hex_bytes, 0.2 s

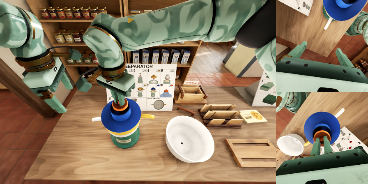R -67 291 236, 0 100 0, -86 0 50, 13. L -249 265 235, 0 100 0, 24 0 -97, 99. Base. Head 0 46. Camera 579, 0 72 70, 100 0 0

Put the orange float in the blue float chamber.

82B808848800800800FFF800800800800800800197800800800800800
